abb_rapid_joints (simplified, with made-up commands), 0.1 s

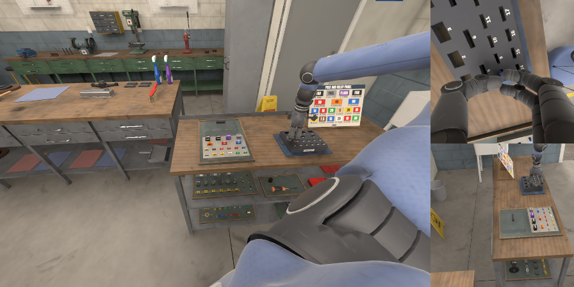R joints 20 114 -42 109 -66 15 -26, 405 -813 64, -4 0 -100, -57 82 2, 0, tips 0 -11 159, 15 10 160, -15 6 159. Torso joints 647. Base. Head -37 40. Camera 120 -61 612, 61 -46 -65, -61 -80 0
MoveAbsJ [19.8,114.3,-42.1,108.6,-65.9,15.1,-26.4], v10, fine, tool0;
g_MoveTo 0.0;
Set_thumb [0.0,-11.3,158.8];
Set_index [15.2,9.6,160.3];
Set_middle [-15.2,6.0,158.5];
Set_torso [646.6];
Set_base [0.0,0.0,0.0];
Set_head [-37.3,40.1];

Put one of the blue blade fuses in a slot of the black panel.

MoveAbsJ [19.8,114.3,-42.2,108.6,-65.8,15.1,-26.4], v10, fine, tool0;
g_MoveTo 4.5;
Set_thumb [0.0,-16.0,158.8];
Set_index [15.2,14.2,160.3];
Set_middle [-15.2,10.6,158.5];
Set_head [-37.1,40.1];
